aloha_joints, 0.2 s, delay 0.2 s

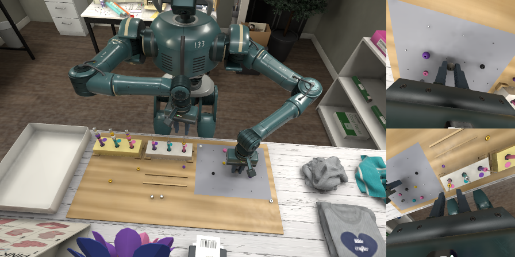R joints 96 14 -89 106 -84 90 102, 365 18 998, 1 1 -100, -17 -99 -1, 28. L joints 76 55 -93 105 -101 78 52, 437 251 852, 0 -1 -100, 0 -100 1, 18. Torso joints 395. Base. Camera 886 74 1647, -64 -2 -77, -6 100 3
[1.329, 0.957, -1.616, 1.835, -1.766, 1.364, 0.902, 0.16, 1.675, 0.243, -1.562, 1.849, -1.472, 1.569, 1.773, 0.26, 0.395, 0.000, 0.000, 0.000]

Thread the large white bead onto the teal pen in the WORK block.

[1.420, 0.804, -1.548, 1.961, -1.696, 1.522, 1.158, 0.12, 1.712, 0.438, -1.521, 1.860, -1.425, 1.639, 1.620, 0.25, 0.395, 0.000, 0.000, 0.000]
